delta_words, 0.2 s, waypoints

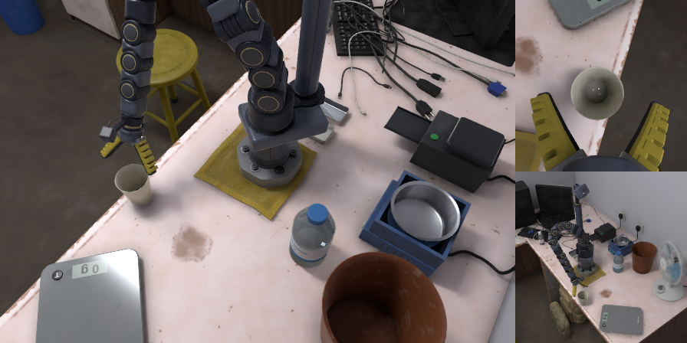R -294 744 498, -22 83 -52, -92 0 39, 82. Camera 872, -1 84 54, 100 1 0

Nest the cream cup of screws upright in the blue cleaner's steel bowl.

R down 11 near 4 tipaway 0 close 1
